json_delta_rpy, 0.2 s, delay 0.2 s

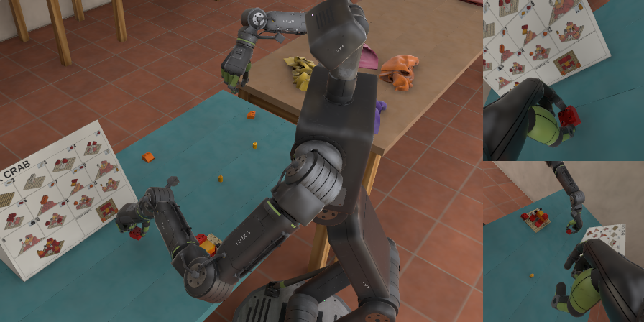R 331 -290 335, 0 -1 -100, 26 97 -1, 14, tips 17 26 106, 17 67 108, 7 43 74, -10 40 66, -21 39 59. L 530 128 61, 1 -1 -100, -98 19 -1, 14, tips 15 -26 124, 15 -67 125, 7 -43 68, -9 -40 60, -20 -40 54. Base. Camera 29 981 1164, 17 -74 -65, -97 -25 4

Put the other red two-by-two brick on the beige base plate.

{"right": {"position": {"x": -0.2, "y": 0.3, "z": 0.1}}, "left": {"position": {"x": -52.0, "y": 19.0, "z": 0.3}, "rotation": {"roll": 0.1, "pitch": -0.4, "yaw": -5.6}, "grip": 0.00, "middle": {"middle_x": 0.0, "middle_y": 0.0, "middle_z": -1.4}, "little": {"little_x": -0.4, "little_y": -0.7, "little_z": -1.1}}}
